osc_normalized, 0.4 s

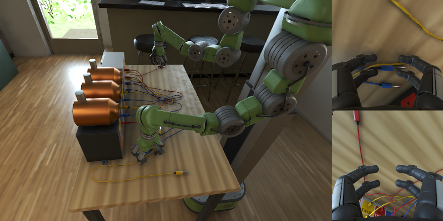R 392 -521 99, -1 0 -100, -65 76 1, 34, tips 18 -25 131, 18 25 130, -18 25 130, -18 -25 131. L 502 176 7, 2 -3 -100, 84 54 0, 42, tips 18 29 131, 18 -29 131, -18 -29 131, -18 28 131. Base. Camera 519 620 672, -14 -74 -66, -99 13 6

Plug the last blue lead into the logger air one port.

[0.000, 0.000, 0.000, 0.000, 0.000, 0.000, 0.47, 0.000, 0.000, 0.000, 0.000, 0.000, 0.000, 0.000, 0.000, 0.000, 0.000, 0.000, 0.000, 0.006, -0.013, 0.105, 0.000, 0.000, 0.000, 0.34, 0.000, 0.000, 0.000, 0.000, 0.000, 0.000, 0.000, 0.000, 0.000, 0.000, 0.000, 0.000, 0.000, 0.000, 0.000]
